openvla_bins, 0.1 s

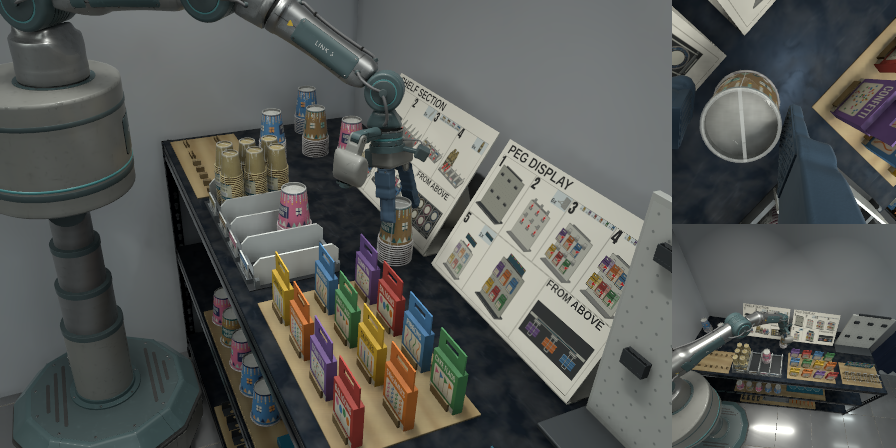R 109 -17 1278, 6 95 30, -64 27 -72, 70. Base. Camera 746, 2 -86 -51

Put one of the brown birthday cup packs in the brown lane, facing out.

128 128 128 128 128 128 198 128 128 128
